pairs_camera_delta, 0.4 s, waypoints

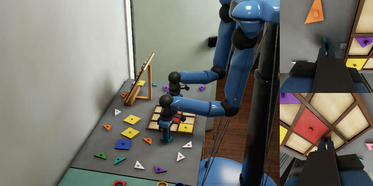R 209 108 1917, 5 87 49, -62 -36 70, 10. L 143 239 1697, 4 88 48, 44 -45 78, 10. Base. Camera 1858, -4 -87 -48

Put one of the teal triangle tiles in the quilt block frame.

R: position x=+0 y=-1 z=+0 rotation rx=-0.1 ry=+0.0 rz=+0.1 grip=+15 | L: position x=+7 y=-28 z=-3 rotation rx=+0.1 ry=+1.6 rz=+0.9 grip=-10 | base forward=+0 left=+0 turn_left=+0.0
